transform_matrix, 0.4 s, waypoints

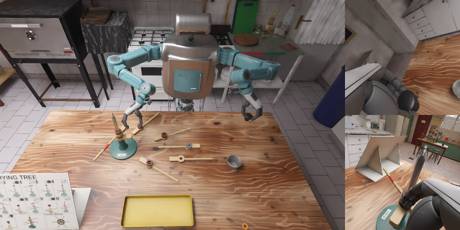R 591 -279 202, 43 13 -89, 28 -96 -1, 56, tips 15 11 124, 21 83 125, 4 82 125. L 529 335 292, 0 0 -100, -50 -87 0, 32, tips 15 -22 124, 21 -70 125, 4 -68 125. Base. Camera 1215 3 979, -68 -7 -73, -11 99 0
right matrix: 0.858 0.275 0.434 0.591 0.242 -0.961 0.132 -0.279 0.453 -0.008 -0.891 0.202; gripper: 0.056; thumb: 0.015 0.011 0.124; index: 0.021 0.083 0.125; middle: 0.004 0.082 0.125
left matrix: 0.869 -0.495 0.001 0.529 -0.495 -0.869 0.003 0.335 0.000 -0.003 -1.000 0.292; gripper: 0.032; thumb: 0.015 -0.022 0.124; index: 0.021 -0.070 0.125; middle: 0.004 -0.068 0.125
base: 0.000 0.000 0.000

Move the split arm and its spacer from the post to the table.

right matrix: 0.896 0.054 0.441 0.560 0.047 -0.999 0.028 -0.358 0.442 -0.004 -0.897 0.211
left matrix: 0.869 -0.495 0.001 0.529 -0.495 -0.869 0.003 0.335 0.000 -0.004 -1.000 0.293; gripper: 0.017; thumb: 0.018 -0.043 0.119; index: 0.020 -0.055 0.121; middle: 0.004 -0.064 0.124
